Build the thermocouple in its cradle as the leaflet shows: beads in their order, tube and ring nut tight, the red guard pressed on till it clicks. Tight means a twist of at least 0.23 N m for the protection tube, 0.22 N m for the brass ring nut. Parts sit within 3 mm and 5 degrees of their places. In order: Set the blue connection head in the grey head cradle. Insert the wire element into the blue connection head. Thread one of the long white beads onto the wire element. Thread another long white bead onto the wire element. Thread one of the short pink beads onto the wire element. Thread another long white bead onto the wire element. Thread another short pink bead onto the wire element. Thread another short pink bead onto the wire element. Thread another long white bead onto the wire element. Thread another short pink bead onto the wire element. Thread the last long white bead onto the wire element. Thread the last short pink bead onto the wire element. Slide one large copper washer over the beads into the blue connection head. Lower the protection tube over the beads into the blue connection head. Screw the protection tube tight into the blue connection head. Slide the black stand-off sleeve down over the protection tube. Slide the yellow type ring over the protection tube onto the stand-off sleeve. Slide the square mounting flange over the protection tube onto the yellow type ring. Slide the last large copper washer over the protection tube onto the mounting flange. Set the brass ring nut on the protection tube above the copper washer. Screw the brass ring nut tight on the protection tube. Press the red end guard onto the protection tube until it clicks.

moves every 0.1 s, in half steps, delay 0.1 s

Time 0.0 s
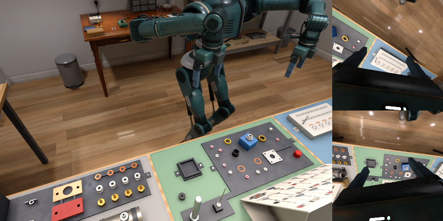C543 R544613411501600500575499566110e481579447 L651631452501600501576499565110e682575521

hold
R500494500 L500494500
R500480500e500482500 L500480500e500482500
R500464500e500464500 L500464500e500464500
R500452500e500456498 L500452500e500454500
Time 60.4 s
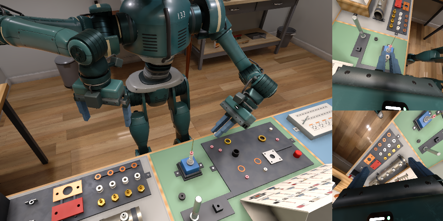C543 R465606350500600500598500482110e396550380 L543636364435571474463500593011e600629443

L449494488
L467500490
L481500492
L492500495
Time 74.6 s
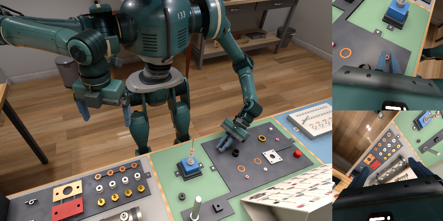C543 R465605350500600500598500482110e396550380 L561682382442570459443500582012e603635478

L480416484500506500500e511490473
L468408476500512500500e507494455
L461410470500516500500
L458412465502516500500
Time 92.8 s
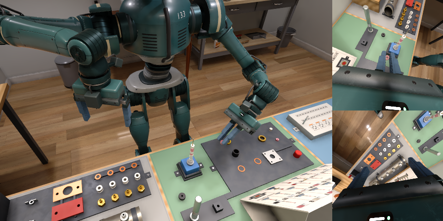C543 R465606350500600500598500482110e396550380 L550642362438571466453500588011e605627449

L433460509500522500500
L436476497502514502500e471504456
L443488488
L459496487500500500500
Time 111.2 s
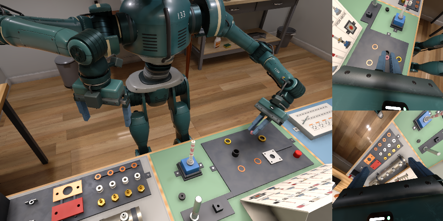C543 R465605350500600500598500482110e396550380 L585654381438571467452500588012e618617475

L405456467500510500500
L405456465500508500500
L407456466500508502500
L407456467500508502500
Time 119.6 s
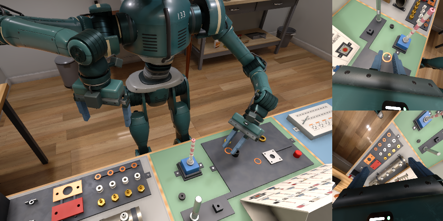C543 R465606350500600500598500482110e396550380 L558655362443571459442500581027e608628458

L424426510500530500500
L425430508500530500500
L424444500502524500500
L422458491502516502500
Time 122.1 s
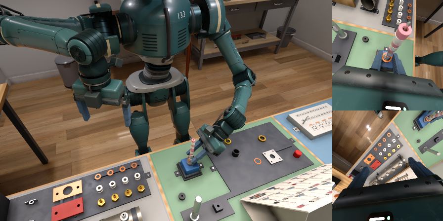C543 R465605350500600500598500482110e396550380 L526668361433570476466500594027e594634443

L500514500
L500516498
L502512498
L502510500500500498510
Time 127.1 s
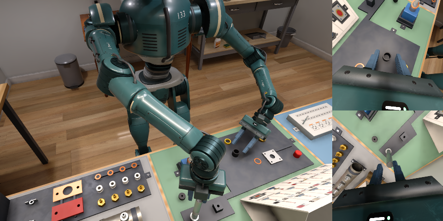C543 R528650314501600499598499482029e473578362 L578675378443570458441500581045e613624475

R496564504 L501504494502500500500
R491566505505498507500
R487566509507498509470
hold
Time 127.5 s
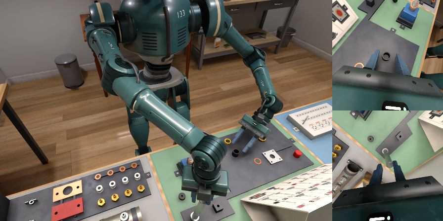C543 R531650313504600497598495482030e475579363 L578675378443570458441500581045e613625475

hold
hold
hold
R503508492502500500503 L501506492
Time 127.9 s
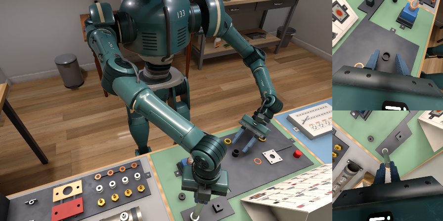C543 R530649314504600497598496482009e474579363 L578675379443570458441500581045e613625475

R507508491
R503510492
hold
hold
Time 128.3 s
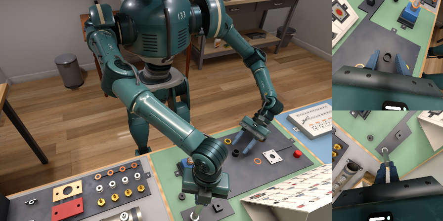C543 R530649312504600498598496482012e474579363 L578676377443571458441500581045e613625475

R500508498
R500506500
R500504502
R498502500
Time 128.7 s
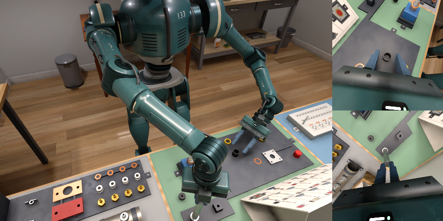C543 R530649313504600498598496482012e474579363 L578676378443571458441500581045e613625475

R498500500500500500532
R500492502
R500486504
R497488508
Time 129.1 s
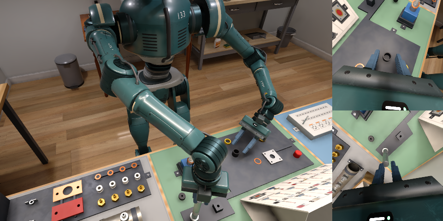C543 R530649313504600499598496482024e474578363 L578676378443571458441500581045e613625475

R495494509
R497496506
hold
hold
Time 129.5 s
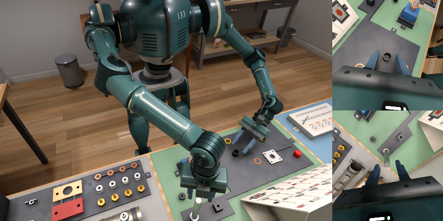C543 R530647315504600498598496482044e471576362 L578676378443571458441500581045e613625475

R500500500
hold
hold
R496518500500500500485
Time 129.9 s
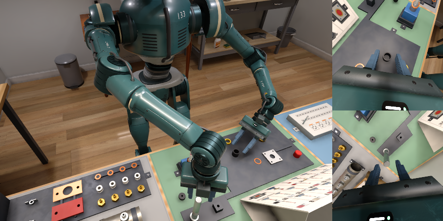C543 R530647315504600498598496482044e471576362 L578676378443571458441500581045e613625475

R494538499
R496548500
R500544500
R502532500
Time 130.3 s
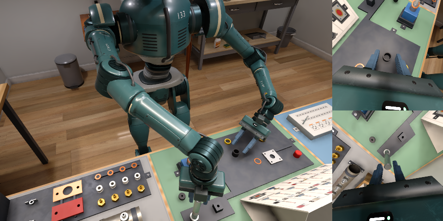C543 R529653314504600499598496482029e471579362 L578676378443571458441500581045e613625475

R500520500
R500510500
hold
R500502500
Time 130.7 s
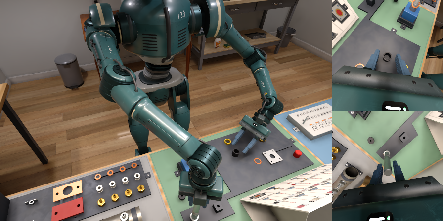C543 R529658315504600499598496482029e473582363 L578676378443571458441500581045e613625475

R500502500500500500471
hold
hold
hold
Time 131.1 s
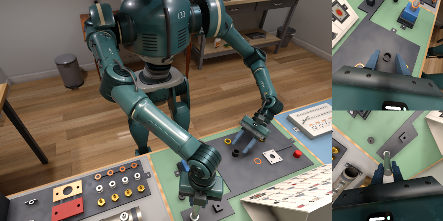C543 R529658314504600498598496482021e473583363 L578676378443571458441500581045e613625475

hold
hold
R500480500
R500456500
R500426502
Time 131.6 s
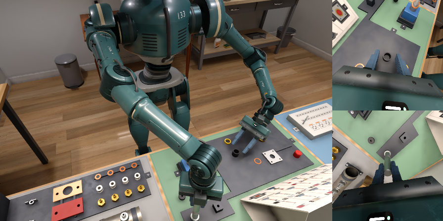C543 R529657315503600499598497482020e472582362 L578676378443571458441500581045e613625475

R499406512
R496400532
R494408550
R491412561500500500500e452426499
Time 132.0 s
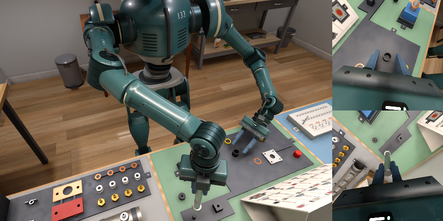C543 R529639318504600498598496482020e466570360 L578676378443571458441500581045e613625475

R491416565e455428505
R490416567
R492418570
R500430576
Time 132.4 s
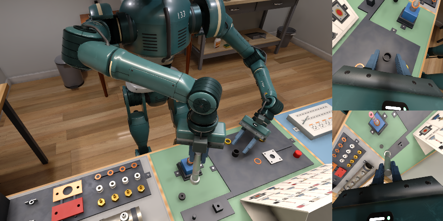C543 R526621332503600498598496482020e456555361 L578676378443571458441500581045e613625475

R509444583
R516466576
R519482561
R514494540
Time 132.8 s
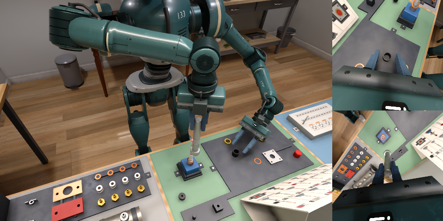C543 R528609348503600498598497482020e453546364 L578676378443571458441500581045e613625475

R508498521500500498500e506490505
R505500509
R502500504
hold
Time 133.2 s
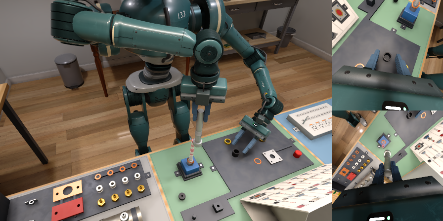C543 R530608354504600498598496482020e454544365 L578676378443571458441500581045e613625475

hold
hold
R496500514
R493504529
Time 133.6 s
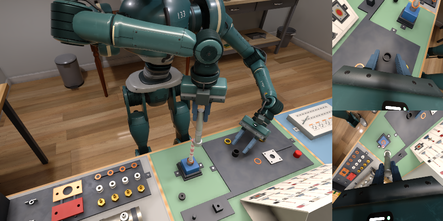C543 R530608355504600498598496482020e454544365 L578676378443571458441500581045e613625475

R492506535
R492510531
R496518520
R497526508
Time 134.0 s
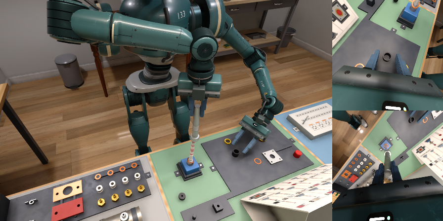C543 R528610362504600498598496482020e452543365 L578676378443571458441500581045e613625475

R498530502
R500534500
R500544500
R500556500e511520493
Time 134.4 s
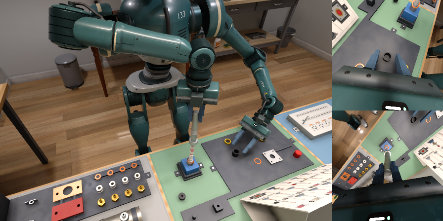C543 R528617362504600498598496482020e452546364 L578676378443571458441500581045e613625475

R500570500e513522493
R500580500
R500578500
R500568500
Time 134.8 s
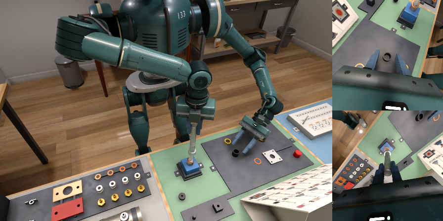C543 R528633362503600499598496482020e455551362 L578676378443571458441500581045e613625475

R500546500
R500526500
R500516500
R500514500
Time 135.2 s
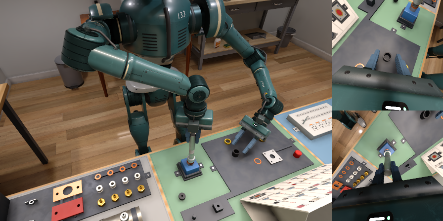C543 R528642362504600499598496482020e457557360 L578676378443571458441500581045e613625475

hold
hold
L500500500
hold
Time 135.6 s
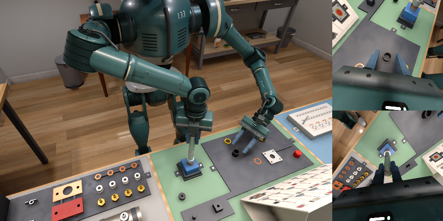C543 R528643362502600499598497482020e458558360 L578676378443571458441500581045e613625475

R500504500498504498500
R500504500498526498500
R500504498498554496500
R500504498498582496500e508486505
R500504498498600496500
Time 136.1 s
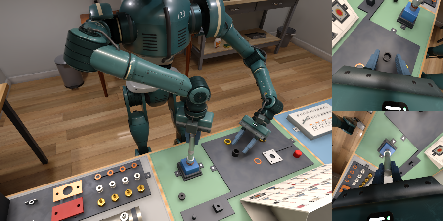C543 R527643362502600498593497463020e458558361 L578676378443571458441500581045e613625475

R500504498498608498500
R500504498496610498500e519480510
R498504498496612498500
R496504496496612498500
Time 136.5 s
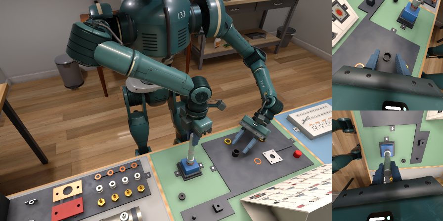C543 R528643362500600498541498409020e461554362 L578676378443571458441500581045e613625475

R496504496496610500500
R496504496496610500500e521478512
R496504498496610502500
R496504498496612502500
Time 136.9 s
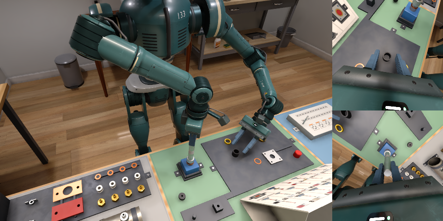C543 R528644362499600499462499408020e464551364 L578676378443571458441500581045e613625475

R494504497498612504500
R494504497498612504500e515494508
R494504499497612506500
R494504499499610506500e510500503
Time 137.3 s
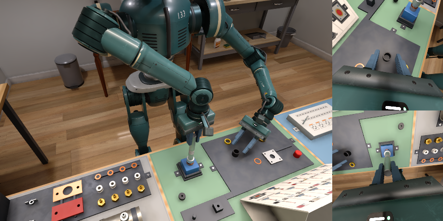C543 R528644362499600501406499465020e466548365 L578676378443571458441500581045e613625475

R494504501499610506500e506502501
R494504503500610504500e502504498
R494504503502612504500e502502500
R494504503504608504500
